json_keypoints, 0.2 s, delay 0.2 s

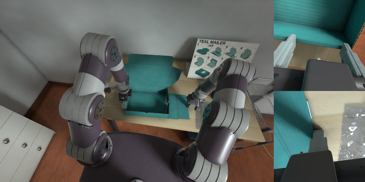R 452 -295 753, 1 2 -100, 8 -100 -2, 0. L 385 150 827, 0 0 -100, -100 -8 0, 93. Base. Camera 10 9 1531, 54 9 -83, 17 -99 0
{"right": {"points": [451.1, -297.6, 872.8, 451.0, -284.7, 753.1, 452.5, -304.6, 752.6]}, "left": {"points": [385.0, 150.2, 947.5, 328.6, 145.4, 827.5, 441.4, 154.3, 827.5]}, "base": [0.0, 0.0, 0.000]}

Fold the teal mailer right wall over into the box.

{"right": {"points": [444.2, -328.9, 882.0, 449.5, -284.2, 770.3, 450.8, -303.3, 764.6]}, "left": {"points": [384.7, 150.4, 938.1, 328.0, 145.5, 818.1, 441.3, 154.5, 818.0]}, "base": [0.0, 0.1, 0.000]}
